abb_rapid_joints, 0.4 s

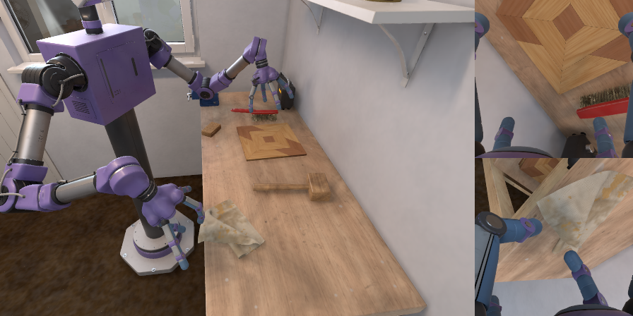R joints 6 46 114 85 -97 20, 588 -365 85, 46 25 -85, 75 40 53, 50, tips 0 -35 179, 146 0 158, 0 35 179, -146 0 157. L joints 33 28 103 96 -148 106, 646 379 189, 36 -10 -93, -78 -59 -23, 195, tips 0 110 179, 110 0 179, 0 -110 179, -110 0 179. Camera 906 -767 754, -28 73 -63, 93 37 1
T_ROB_R: MoveAbsJ [6.0,45.9,114.0,85.1,-97.0,20.2], vmax, fine, tool0;
T_ROB_R: g_MoveTo 49.9;
T_ROB_R: Set_thumb [0.0,-34.6,179.1];
T_ROB_R: Set_index [146.0,0.0,157.6];
T_ROB_R: Set_middle [0.0,34.9,178.9];
T_ROB_R: Set_ring [-146.2,0.0,157.2];
T_ROB_L: MoveAbsJ [33.2,27.8,103.0,96.5,-148.4,105.5], vmax, fine, tool0;
T_ROB_L: g_MoveTo 195.4;
T_ROB_L: Set_thumb [0.0,109.8,178.8];
T_ROB_L: Set_index [109.8,0.0,178.8];
T_ROB_L: Set_middle [0.0,-109.8,178.8];
T_ROB_L: Set_ring [-109.8,0.0,178.8];

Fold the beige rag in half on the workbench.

T_ROB_R: MoveAbsJ [-7.7,51.5,113.6,77.4,-63.0,4.3], vmax, fine, tool0;
T_ROB_R: Set_thumb [0.0,-34.3,179.1];
T_ROB_R: Set_index [146.1,0.0,157.8];
T_ROB_R: Set_middle [0.0,35.1,178.8];
T_ROB_R: Set_ring [-146.3,0.0,157.1];
T_ROB_L: MoveAbsJ [33.2,27.8,103.0,96.5,-148.4,105.6], vmax, fine, tool0;
T_ROB_L: Set_index [109.9,0.0,178.8];
T_ROB_L: Set_middle [0.0,-109.9,178.8];
T_ROB_L: Set_ring [-109.9,0.0,178.8];
